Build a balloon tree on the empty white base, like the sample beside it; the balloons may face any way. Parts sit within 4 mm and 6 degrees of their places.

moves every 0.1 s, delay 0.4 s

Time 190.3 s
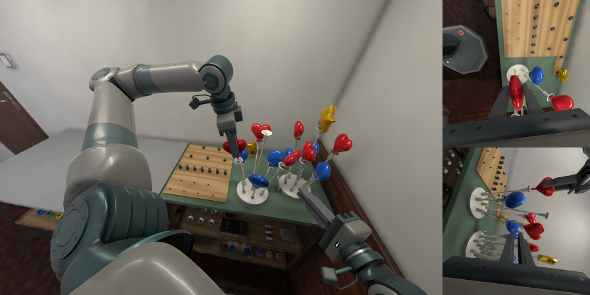C538 R565602322480512597498401512010e564659204 L513585353524597509503489599036e416534368 E546538

L502509499
L502512499
L502511499
L503510499
L504510500
L503507500
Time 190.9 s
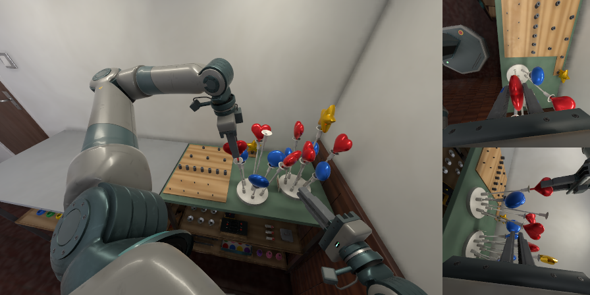C538 R565602322480512597498401512010e564659204 L513588353524597509503489599036e416534369 E546538

hold
hold
hold
hold
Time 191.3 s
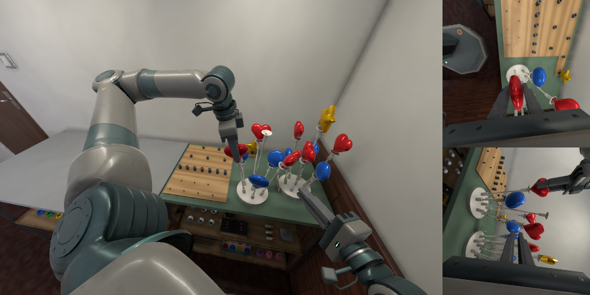C538 R565602322480512597498401512010e564659204 L514591353524597509503490599036e417536369 E546538

L500499498500500500526
hold
hold
hold
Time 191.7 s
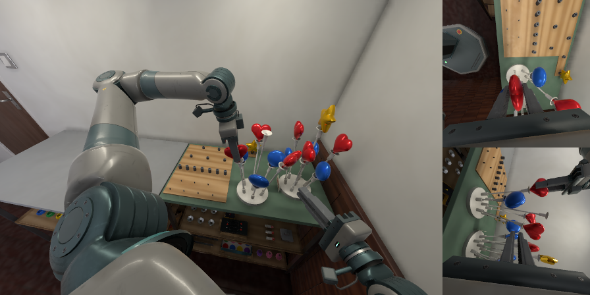C538 R565602322480512597498401512010e564659204 L514592354524597509503489599036e417536369 E546538

L499493498
L496482497
L493468496
L490458494
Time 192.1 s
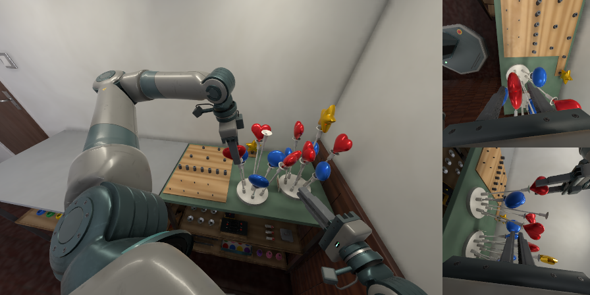C538 R565602322480512597498401512010e564659204 L514592353524597509503490599062e417536369 E546538

L488458500
L489464510
L493476528499501500500
L498490545e495504498
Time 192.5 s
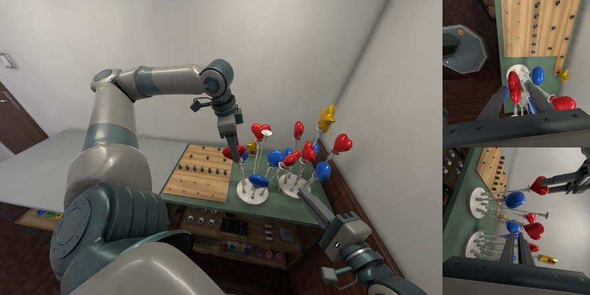C538 R564602322480512597498401512010e564659204 L512583353525596509503489599062e416534368 E546538

L504503556499502501500
L510515560499502501500
L516523559499502501500
L521529556499502501500
